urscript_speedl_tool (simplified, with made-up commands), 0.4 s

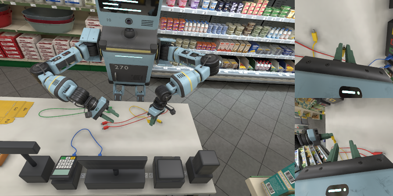R -118 664 536, 78 62 -9, -60 71 -38, 34. L 97 729 568, -17 97 -18, -62 -24 -75, 11. Base. Camera 1665, 6 68 73, 100 -9 0

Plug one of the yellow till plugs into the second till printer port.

right: speedl(in_tool([0.000, 0.000, 0.000, 0.00, 0.00, 0.00]), a=5)
right: rq_move(177)
left: speedl(in_tool([-0.049, 0.124, 0.016, -0.61, -0.10, 0.29]), a=5)
left: rq_move(255)
set_base([0.000, 0.000, 0.000])
